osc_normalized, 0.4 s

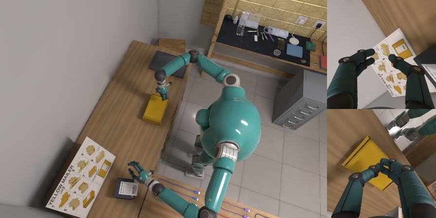R 450 -153 162, -16 8 -98, -71 68 18, 0, tips 0 -4 144, 12 5 146, -12 4 146. L 528 389 168, 87 -41 -29, 1 59 -81, 30, tips 0 24 145, 12 -23 147, -12 -23 146. Base. Camera 309 646 1510, 8 -46 -88, -97 -24 4

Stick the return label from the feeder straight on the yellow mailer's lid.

[0.000, 0.000, 0.000, 0.000, 0.000, 0.000, 1.00, 0.000, 0.000, 0.000, 0.000, 0.000, 0.000, 0.000, 0.000, 0.000, -0.211, 0.441, -0.017, -0.490, -0.055, 0.112, 0.52, 0.000, 0.000, 0.000, 0.000, 0.000, 0.000, 0.000, 0.000, 0.000, 0.000, 0.000, 0.000]
